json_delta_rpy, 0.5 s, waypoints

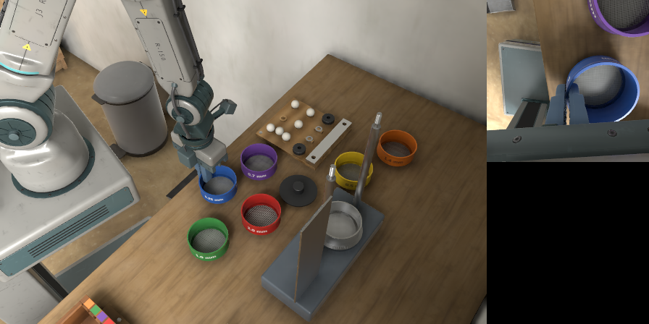R 309 -158 27, 0 0 -100, 22 -98 0, 4. Base. Camera 58 -698 822, 33 51 -79, 80 -60 -5

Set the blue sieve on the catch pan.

{"arm": {"position": {"x": 24.6, "y": -47.1, "z": 68.7}, "rotation": {"roll": -0.1, "pitch": -0.1, "yaw": 0.0}, "grip": 0.00}, "base": {"forward": -0.2, "left": 0.0, "turn_left": 0.0}}
